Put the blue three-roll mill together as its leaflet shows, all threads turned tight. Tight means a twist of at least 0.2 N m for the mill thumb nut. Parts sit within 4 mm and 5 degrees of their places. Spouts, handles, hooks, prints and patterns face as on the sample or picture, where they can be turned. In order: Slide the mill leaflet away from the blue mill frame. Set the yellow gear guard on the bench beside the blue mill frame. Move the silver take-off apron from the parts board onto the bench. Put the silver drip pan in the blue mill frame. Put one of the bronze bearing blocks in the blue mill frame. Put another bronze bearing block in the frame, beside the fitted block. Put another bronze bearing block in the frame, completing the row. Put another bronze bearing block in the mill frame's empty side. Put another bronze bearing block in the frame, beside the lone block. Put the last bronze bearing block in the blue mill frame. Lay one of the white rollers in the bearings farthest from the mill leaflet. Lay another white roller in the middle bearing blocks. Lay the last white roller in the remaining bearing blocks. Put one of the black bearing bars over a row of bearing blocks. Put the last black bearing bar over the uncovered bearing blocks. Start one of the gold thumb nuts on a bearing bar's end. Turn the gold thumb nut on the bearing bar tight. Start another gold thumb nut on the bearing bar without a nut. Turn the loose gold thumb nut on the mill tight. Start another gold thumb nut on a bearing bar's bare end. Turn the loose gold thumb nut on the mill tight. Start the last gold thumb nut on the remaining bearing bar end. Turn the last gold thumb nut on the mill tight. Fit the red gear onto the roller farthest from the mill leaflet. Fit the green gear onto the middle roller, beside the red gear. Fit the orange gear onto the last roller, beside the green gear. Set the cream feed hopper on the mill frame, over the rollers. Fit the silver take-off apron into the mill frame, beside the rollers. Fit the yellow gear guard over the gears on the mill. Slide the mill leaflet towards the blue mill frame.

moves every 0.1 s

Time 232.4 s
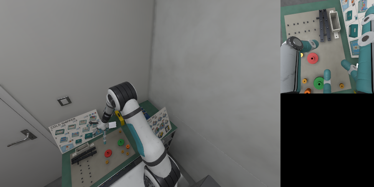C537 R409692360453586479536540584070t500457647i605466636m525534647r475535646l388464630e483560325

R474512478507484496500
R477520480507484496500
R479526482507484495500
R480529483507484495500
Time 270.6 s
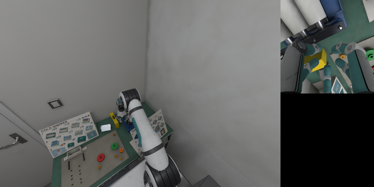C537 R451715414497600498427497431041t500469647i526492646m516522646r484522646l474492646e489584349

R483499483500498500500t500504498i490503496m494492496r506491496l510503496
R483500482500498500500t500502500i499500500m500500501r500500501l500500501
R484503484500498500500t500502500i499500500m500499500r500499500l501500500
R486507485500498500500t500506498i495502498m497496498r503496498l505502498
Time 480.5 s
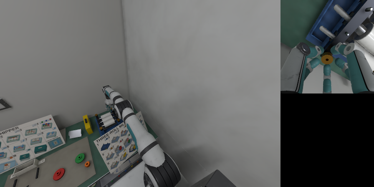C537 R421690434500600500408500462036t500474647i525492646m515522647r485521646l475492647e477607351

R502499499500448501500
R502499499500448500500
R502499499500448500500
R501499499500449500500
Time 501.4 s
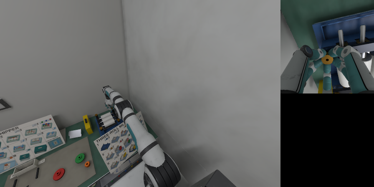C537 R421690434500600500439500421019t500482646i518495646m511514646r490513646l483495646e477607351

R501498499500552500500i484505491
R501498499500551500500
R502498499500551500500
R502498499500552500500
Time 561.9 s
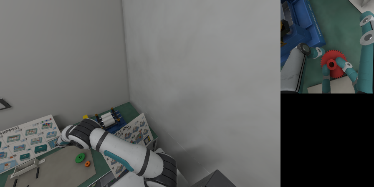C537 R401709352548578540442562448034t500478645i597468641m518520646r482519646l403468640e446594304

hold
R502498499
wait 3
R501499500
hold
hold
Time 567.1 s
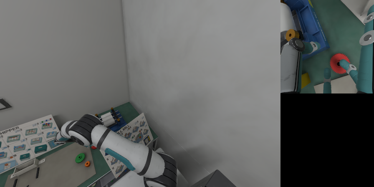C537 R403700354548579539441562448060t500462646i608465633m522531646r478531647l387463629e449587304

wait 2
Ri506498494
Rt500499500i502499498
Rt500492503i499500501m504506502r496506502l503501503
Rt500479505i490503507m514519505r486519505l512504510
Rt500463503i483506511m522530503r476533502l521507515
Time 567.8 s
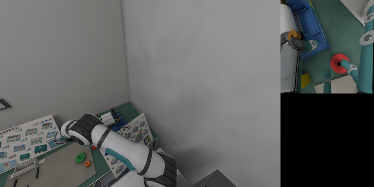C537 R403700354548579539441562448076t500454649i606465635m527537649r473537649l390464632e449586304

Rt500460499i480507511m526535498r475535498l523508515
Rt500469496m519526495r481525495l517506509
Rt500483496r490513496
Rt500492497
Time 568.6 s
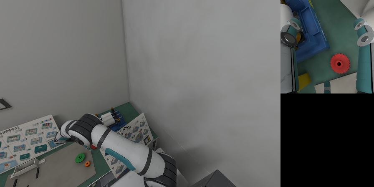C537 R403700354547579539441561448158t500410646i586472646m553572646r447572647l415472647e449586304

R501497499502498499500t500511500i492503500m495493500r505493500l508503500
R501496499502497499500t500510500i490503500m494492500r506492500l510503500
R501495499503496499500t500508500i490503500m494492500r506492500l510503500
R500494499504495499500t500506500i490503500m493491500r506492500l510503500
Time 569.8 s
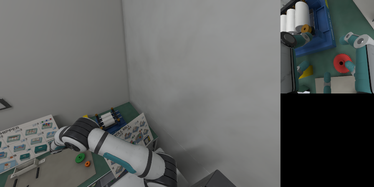C537 R400697353542569559456572447092t500440647i549484647m530541647r470542647l451484647e448585298

R501504499504496499500t500509500i488504500m493491500r507490500l512504500
R501504499503495499500t500510500i495501500m497496500r503496500l505501500
R502504499503495498500t500510500i495501500m497496500r503496500l505501500
R501504499504495498500t500511500m499498500
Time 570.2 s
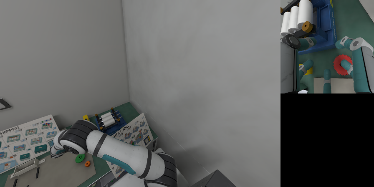C537 R400699352540565565461576448072t500452647i540487647m524533647r476534647l460487647e447587296

R501504499504495498500t500502500i495502499m497496499r503496499l505502499
R501504499503496498500t500510497i484505495m490487495r510486495l516506495
R501504499503496498500t500502500i499500500m501500500r500499500l501500500
R501504499503495498500t500503500i499500500m500499500r501499500l501500500
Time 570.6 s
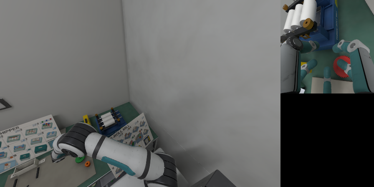C537 R400701352537560571468580450051t500461645i530490644m518525644r482525644l470491644e445589295

R502505499503495497500t500500501i508498502m505507502r495507502l492497502
R501504499503496497500r497504501
R501504499504496498500m502503501
R501504499504496498500
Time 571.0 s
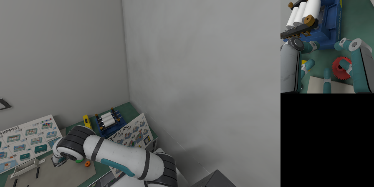C537 R400703352535554576474584452062t500461646i537488646m523531646r477531646l463488646e444591293

R501504499503495498500
R501504499503495498500
R501504499503496497500
R501504500502497497500
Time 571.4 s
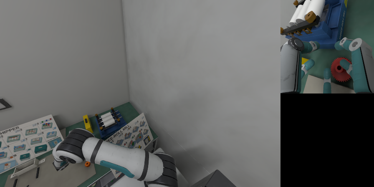C537 R400705352531550581480587454062t500461646i537488646m523532647r477531646l463488646e443594292

R502502500502498499500
R502500500501498500500
hold
hold
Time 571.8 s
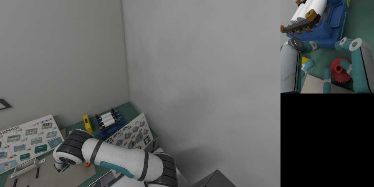C537 R400706352530548583483588455062t500461646i537488646m523532647r477531646l463488646e442595291

R501502500
R501505499501501499500
R502509499
R501512499
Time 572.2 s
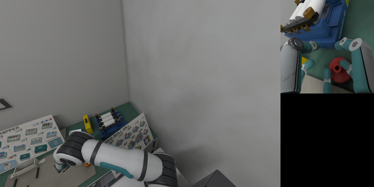C537 R400709352531547583484588456062t500461646i537488646m523532647r477531646l463488646e441598291

R501512500
R502511500
R501507500
R501503499t500501500i499500500m499499500r501499500l501500500
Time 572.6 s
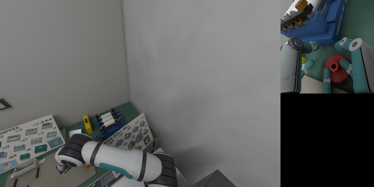C537 R399713352531547583484588456060t500461646i537488646m523529646r477529646l463488646e440602292

R502503499t500504500i496501500m497498500r503498500l504502500
R501504499t500508500i493502500m495496500r505497500l508503500
R501504499t500510501i490503501m493495501r507495501l510503501
R502504499t500511500i489503500m491494501r508494501l511503500
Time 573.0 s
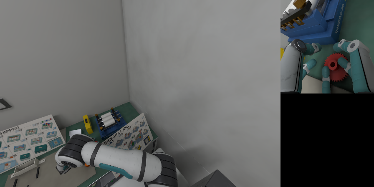C537 R399715352531547583484588456047t500468646i532490647m522523646r479523646l469490647e440603291

R502504499t500511500i489503500m490494501r509494501l511504500
R502503499t500511500i489504500m489493500r510494500l512504500
R502503499t500505500i495502500m497503500r503504500l505502500
R502503499t500505500i495502500l506502500
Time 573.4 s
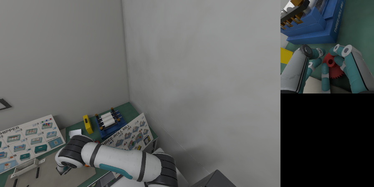C537 R399716351531547583484588456028t500481647i520494647m518515648r482515647l481494647e440604291

R502502499t500502499i497501498m492498497r508499498l504501498
Rt500503498i494502497m490495497r509497498l506502497
Rt500502498l505501497
R502501499m490497497l503501498
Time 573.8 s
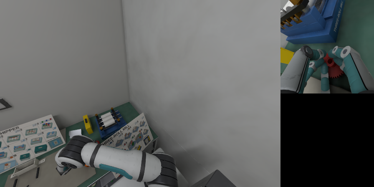C537 R399716351531547583484588456023t500484645i515495645m517512647r482512646l486495645e440604291

hold
R502497500
R502493500
R502488500
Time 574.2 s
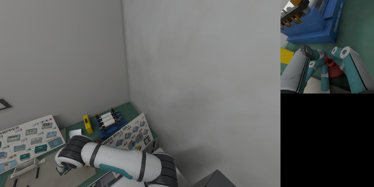C537 R399715351531547583484588456023t500484645i514496644m517512647r482512646l487496644e440603291

R501484499r510499497
R501482499
R501486499
R501490500
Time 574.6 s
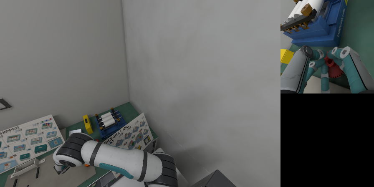C537 R399709351531547583484588456023t500484644i514496644m517512647r482512646l487496644e441598291

R501495500
hold
hold
hold
R502501499
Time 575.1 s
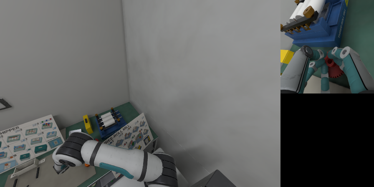C537 R399708351531547583484588456023t500484644i514496644m517512647r482512646l487496644e442597291

R502504499499500501500
R501509498498500502500
R501513498498500502500
R501513498498500502500
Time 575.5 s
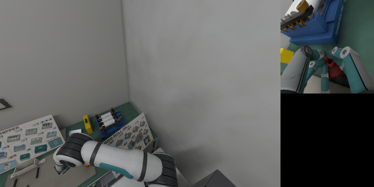C537 R399712350530549582482587454023t500484644i514496644m517512647r482512646l487496644e441599291

R501510498
R501506499499500501500
R501503499
R501500500
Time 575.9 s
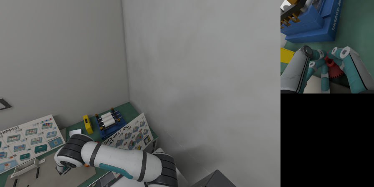C537 R399716349529551581481586453023t500484644i514496644m517512647r482512646l487496644e440601291

hold
hold
R502498500m491498497r508499497
R502497501t500495501i505498501m495503498r505503499l494498501
R502496501t500485502i515495502m501512500r499511500l484495502
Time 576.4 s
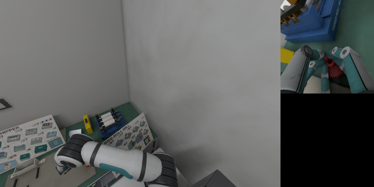C537 R399716350529551581481586453024t500483645i514495644m517512646r482513646l487496644e441601291

R502496501t500479502i521493502m505517500r495516500l478493502
R502496501t500483501i518494502m507515500r494514500l481494502
R502497501m505514500r495513500
R502497501m504512500r497511500
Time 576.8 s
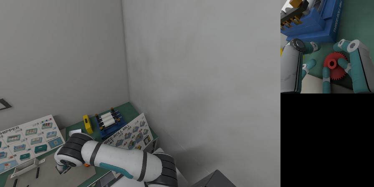C537 R399714350529551581481586453055t500463647i534489647m522526646r477527646l466489646e441600291

R502497502m503511501r499509500
R502498502m502509501r499508501
R502498501r499505501
R503498501m501506501
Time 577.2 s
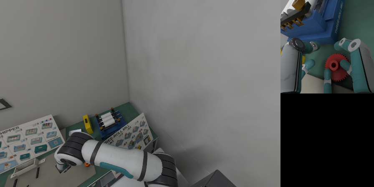C537 R399713351529551581481586452064t500462647i536488647m523533646r477534646l464488647e441599292

R503498501
R502498501m501503502r500501501
R502497502m501501502r500499501
Rr501496500
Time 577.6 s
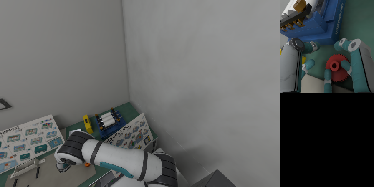C537 R400712352529551581481586453067t500462647i536488647m524536647r476536647l464488647e442598292

Rm499498500r501495500
Rm499496499
Rm498495499
hold
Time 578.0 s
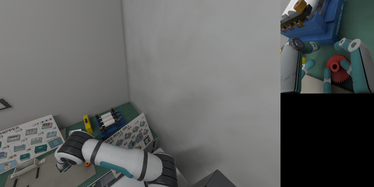C537 R400712352529551581481586453062t500462647i536488647m523533647r477531647l464488647e442598292

R501500499
R501501500499500500500
R502501500498499500500
R502502500498499500500
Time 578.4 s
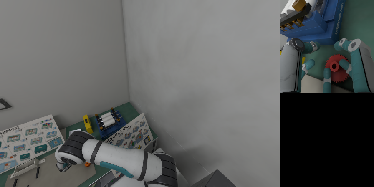C537 R400713352529552580481585451060t500462647i536488647m522531647r477531647l464488647e442598292

R501502500498500500500
R501501500t500502500i498501500m499498500r502498500l502500500
R501501500t500505500i495502500m497496500r503496500l505502500
R501502499t500508500i491503500m495494500r505494500l508503500
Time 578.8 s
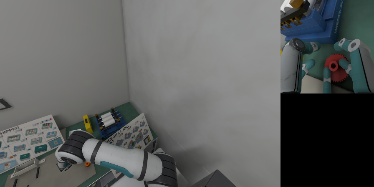C537 R400714352529554579482584450056t500464647i534489647m521528647r478528647l465489647e442598293

R501503498t500510500i489503500m493492500r507492500l510503500
R501502498t500511500i489504500m492491500r508491500l511503500
R501502498t500511500i489504500m491491500r509491500l511504500
R501502498i494502499m499502499r501502499l510503500
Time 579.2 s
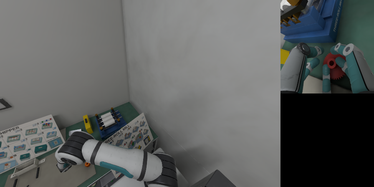C537 R400715351529554579482584450034t500477647i522493647m518519648r482519648l477492647e441599292

R501502498t500505500i494502500l505502500
Rt500501500i497501499m494498498r507497498l502501499
R501502499t500503498i494502497m490493497r510493497l504501497
Rl504501497
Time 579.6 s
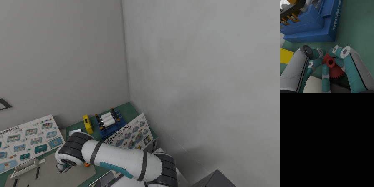C537 R399716350529554579481584450028t500481646i517495646m518516646r482516647l483494646e441600292

hold
R502499500
R502498500
R502496500
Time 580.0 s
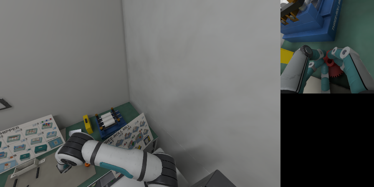C537 R399716350529554579482584450024t500483645i514496644m517513646r483513646l485495644e441600292

R501491500
R501487500
R501484499
R501484500
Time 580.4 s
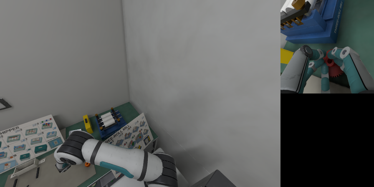C537 R399712350529554579482584450024t500483645i513496644m517513646r483513646l485495644e442596292

R501486500
R502490500
hold
hold
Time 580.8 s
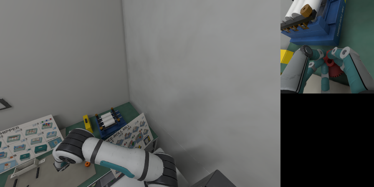C537 R399708350529554579482584450024t500483645i513496644m517513646r483513646l485495644e443593292

hold
hold
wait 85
R504493499499498501500
R507485499498497503500
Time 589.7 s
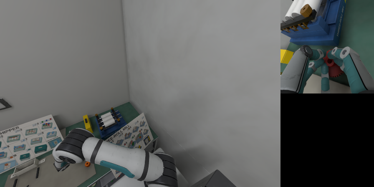C537 R400707350528554579482584449024t500483645i513496644m517513646r483513646l485495644e444591291

R513474498496495507500
R517465498495493510500
R520459497494492512500
R522457497493493513500
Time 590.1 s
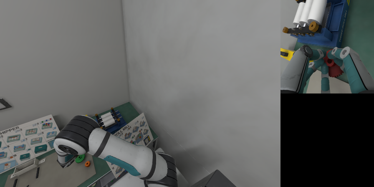C537 R406693349511563577476577441024t500483645i513496644m517513646r483513646l485495644e456570291

R522457497492494514500
R521458498492494514500
R521461501492495515500
R522466505492498515500
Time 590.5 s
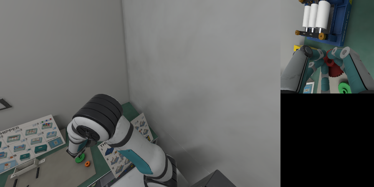C537 R414676349489572569467562429024t500483645i513496644m517513646r483513646l485495644e479548291

R523475515492501514500
R523483526491503514500
R524491537490506513500
R525497543490508512500
